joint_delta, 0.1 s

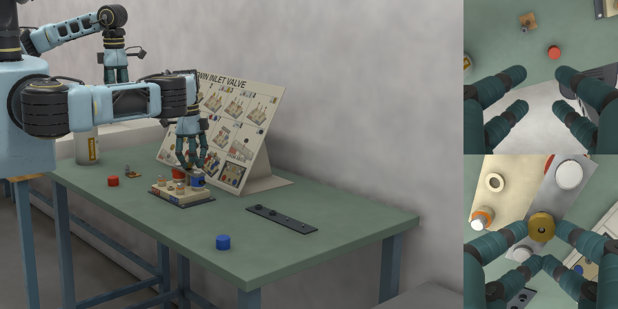R joints 89 -5 -93 56 -94 89 -154, 526 50 868, 4 -8 -100, 81 58 -1, 19, tips 19 -17 130, 19 19 130, -19 7 130, -19 -4 131. L joints 114 69 -90 115 -73 106 -52, 402 284 1033, 0 0 -100, -17 -99 0, 24, tips 19 20 131, 19 -20 131, -19 -19 131, -19 19 131. Torso joints 625. Base. Camera -226 -1439 1354, 49 83 -27, 86 -51 -1

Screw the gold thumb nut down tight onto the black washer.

R496497507493513524815484t500511496i500484495m500484492r500517491 L500500500500500500500501t500500501i500500500m500500500r500500500 B500500500
